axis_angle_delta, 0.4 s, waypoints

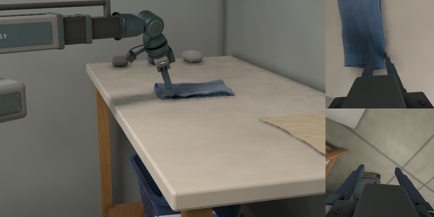R 793 -169 885, 0 0 -100, 0 -100 0, 80. L 143 799 915, -13 46 -88, 78 -50 -38, 28. Camera 1286 -375 1264, -69 69 -24, 71 70 -2

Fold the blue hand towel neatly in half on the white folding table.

right position: 0.0 0.0 0.0; rotation: 0.77 -0.63 -0.06 0.1
left position: 3.6 -2.3 2.4; rotation: 0.53 0.85 0.02 12.6; gripper: 6.8
